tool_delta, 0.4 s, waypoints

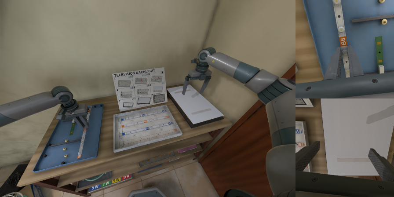R 328 436 571, 0 100 0, 99 0 14, 128. L -407 555 367, 0 100 1, -96 0 -27, 16. Base. Camera 610, 0 66 75, 100 0 0

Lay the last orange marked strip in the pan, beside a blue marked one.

R500501500500500500500 L551383478500501443493 B500500500
